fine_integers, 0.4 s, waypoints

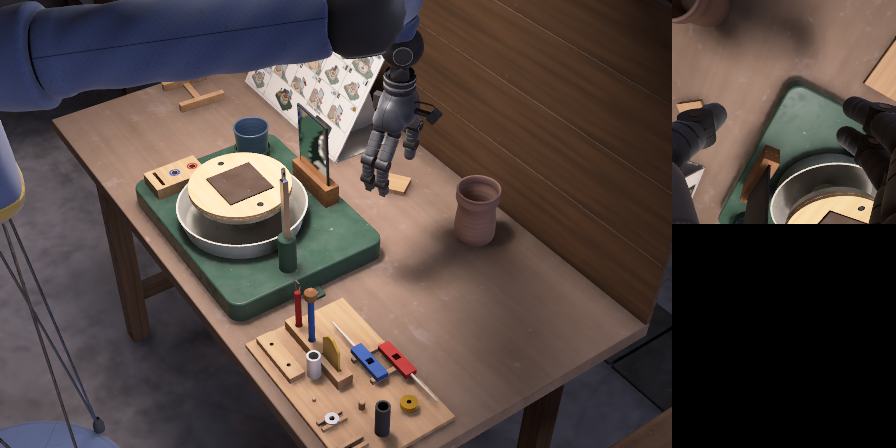R 830 -248 981, -2 0 -100, -91 -42 2, 105, tips 0 -65 177, 15 63 178, -15 63 178. Base. Camera -58 -1430 2106, 41 64 -65, 84 -54 0
83044,-24839,98074,26385,-16865,-313,10489,0,-6450,17679,1517,6289,17798,-1517,6288,17809,0,0,0

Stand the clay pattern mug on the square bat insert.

95974,-30854,96239,27972,-14277,-48,10577,0,-6475,17676,1517,6361,17793,-1517,6360,17803,2,-7,2
